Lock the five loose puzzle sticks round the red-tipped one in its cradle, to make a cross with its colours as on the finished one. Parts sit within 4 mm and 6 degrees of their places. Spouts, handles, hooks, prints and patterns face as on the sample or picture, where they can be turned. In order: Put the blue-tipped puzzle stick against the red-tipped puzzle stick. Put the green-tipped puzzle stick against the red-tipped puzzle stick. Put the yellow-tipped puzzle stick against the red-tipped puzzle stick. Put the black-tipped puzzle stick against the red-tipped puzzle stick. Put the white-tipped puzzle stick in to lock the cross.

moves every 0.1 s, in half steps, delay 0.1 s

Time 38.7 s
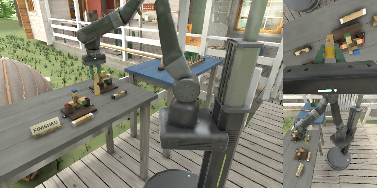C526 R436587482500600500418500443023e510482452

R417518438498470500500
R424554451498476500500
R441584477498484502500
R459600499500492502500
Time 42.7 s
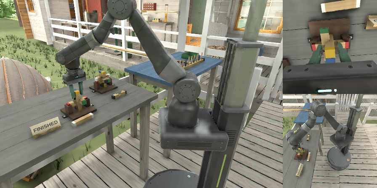C526 R410613480500600500433500426040e481500454

R502462502500500500521
R505452503
R509452506
R529456527500498500500
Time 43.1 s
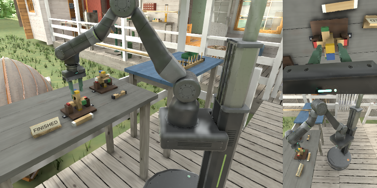C526 R410607480500600500433500426052e484497453

R554466551500494500500
R572484568
R581504572500496500500
R581516574
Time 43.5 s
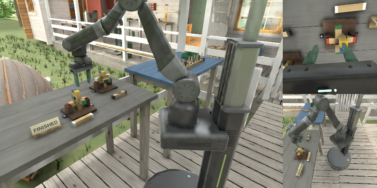C526 R420600489500600500435500424061e492492457

R579522573500500500500
R579530573500502500500
R578536571
R576542567500502500500
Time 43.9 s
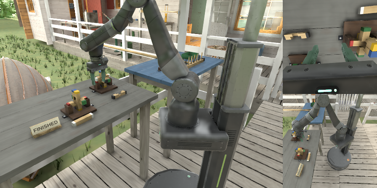C526 R437605505500600500436500423061e499489464

R573550564
R564564557
R552574547
R532574531
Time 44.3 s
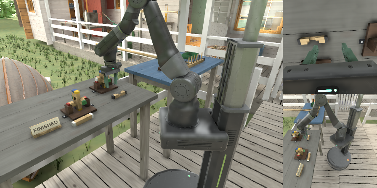C526 R453616519499600499435499424061e499491474

R517562513
R507534503
R502510502
hold
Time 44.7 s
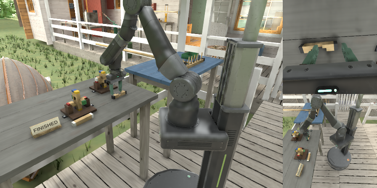C526 R457629523500600499435499424061e494497481

hold
hold
R502498500
hold
R502498500
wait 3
R502512502500498500500
R502524502
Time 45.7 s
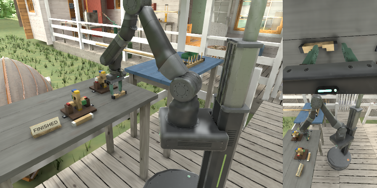C526 R457629523500600500435500424061e494497481

R502530502
R504530499
R502520500
hold
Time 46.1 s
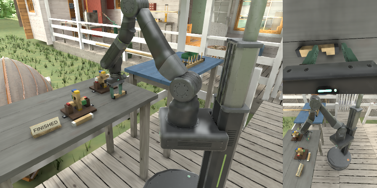C526 R457635523500600500436500423061e491500483

hold
R502498502500500500460
R502500502500500500460
R502500500500500500460
hold
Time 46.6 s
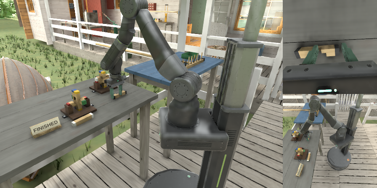C526 R457636523500600500436500423061e491501483

hold
R502500502500500500490
R502500502500500500490
R502500502500500500490
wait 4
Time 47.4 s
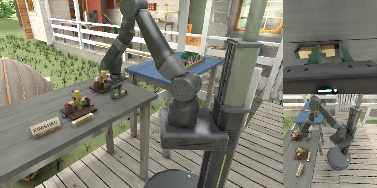C526 R457636523500600500436500423047e490501483

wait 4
R500464500
R498424498
R495400493500498500500
R490394488
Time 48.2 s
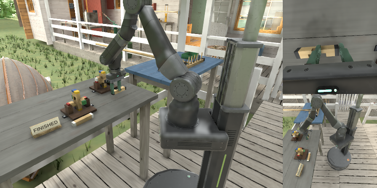C526 R457625523500600500436500423047e495496480

R480394479500504500500
R469398473500510500500
R455404468500520500500
R446412461498528500500
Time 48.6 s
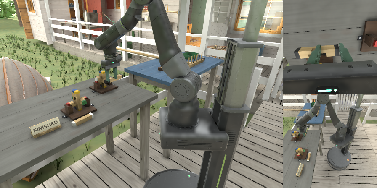C526 R451602518500600501432500427047e505487470

R435424455498536500500
R428436450498544500500
R421450448498552500500
R417460446500558500500
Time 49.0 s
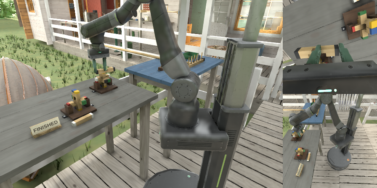C526 R436586507500600500413500450047e506485463

R412472445500562500500
R412484445498564502500
R417496446498564502500
R421506450500564500500
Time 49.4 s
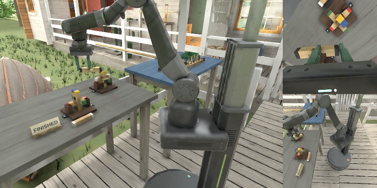C526 R416581495500600500400500496047e497489459

R424520453500566500500
R429534456498566500500
R437554459498562502500
R444572464500558502500
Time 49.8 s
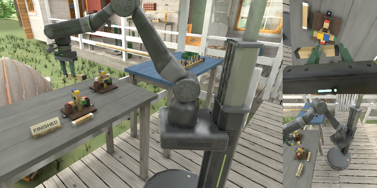C526 R399587484501600500410501544047e484497455

R461590475500542500500
R479600486500522500500
R496592501500510502500
R507574507500504502500
